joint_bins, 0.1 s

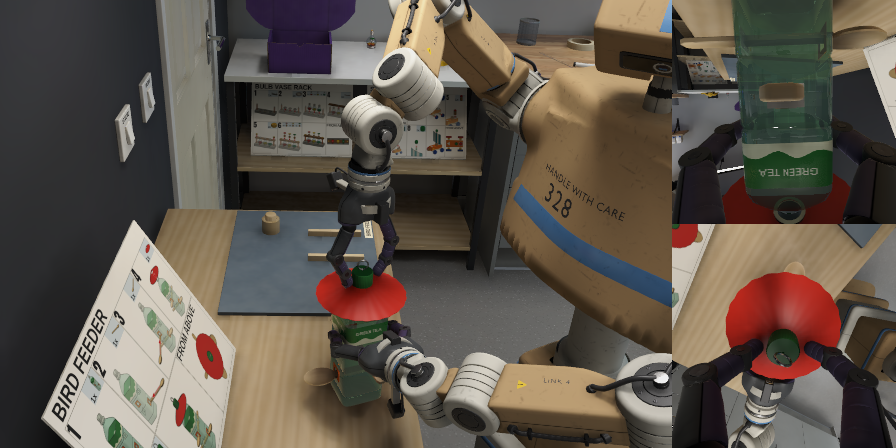R joints 134 1 -132 88 -50 45 -11, 419 -116 235, 0 0 -100, -99 -14 0, 40, tips 0 -29 146, 0 28 147. L joints 70 12 -95 70 -15 29 -31, 417 -114 125, -9 -95 -30, 100 -9 0, 65, tips 0 43 146, 0 -38 146. Torso joints 550. Base. Camera 860 625 812, -41 -77 -50, -89 45 3

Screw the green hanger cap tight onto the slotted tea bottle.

128 128 128 128 128 128 128 67 128 133 128 128 123 128 128 128 128 128 128 128 128 101 128 128 128 128 128 128 128 128 128 128
